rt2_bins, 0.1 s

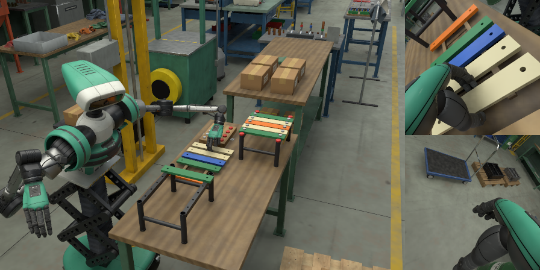R 285 -575 305, 0 1 -100, 70 -71 0, 96, tips 15 -12 123, 21 106 124, 4 106 125, -13 107 122, -28 104 102. L 443 511 30, 0 0 -100, 3 100 0, 46, tips 15 -16 125, 24 -78 125, 7 -77 125, -10 -40 66, -21 -39 60. Base. Camera 1173 -1296 1179, -35 80 -48, 92 39 -2

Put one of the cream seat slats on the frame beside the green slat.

0 128 128 128 128 128 128 0 128 128 128 128 128 128 128 128 128 128 128 128 128 128 128 128 128 128 128 128 128 148 128 126 128 128 130 128 128 130 128 128 128 128 128 128 128 128 128 128
